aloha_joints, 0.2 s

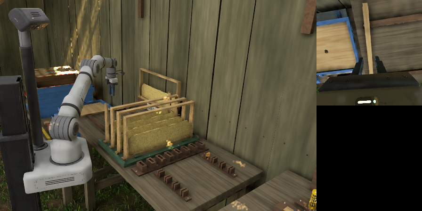R joints -61 52 51 0 78 47, 406 616 145, 0 0 -100, 23 -97 0, 35. Torso joints 400. Base. Camera 65 -1247 748, 33 88 -34, 94 -34 3
[-1.060, 0.901, 0.882, -0.002, 1.359, 0.824, 0.32, 0.400, 0.000, 0.000, 0.000]

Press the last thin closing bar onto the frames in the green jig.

[-1.085, 0.877, 1.053, -0.002, 1.211, 0.848, 0.32, 0.400, 0.000, 0.000, 0.000]
